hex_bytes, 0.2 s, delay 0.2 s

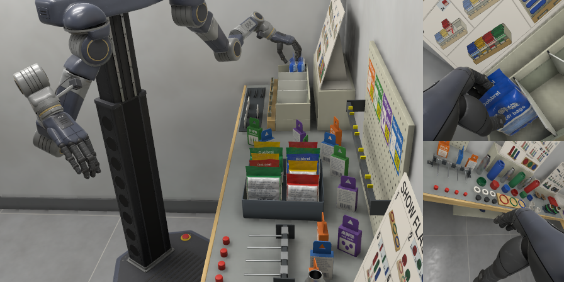R -383 599 1034, 0 100 -1, 75 0 -66, 96, tips 15 -12 123, 21 106 124, 4 106 125, -13 107 122, -28 104 102. L 298 739 2071, 24 97 -3, -95 24 21, 34, tips 15 -22 124, 21 -71 126, 4 -71 125, -12 -72 121, -28 -73 110. Base. Camera 1708, -4 48 88, 100 9 0

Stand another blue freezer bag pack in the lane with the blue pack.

8008008008008008000008008008008008008008008008008008008008008008007FA7BF7216A88227FEA87800800800800800800800800800800800800800800800800800800
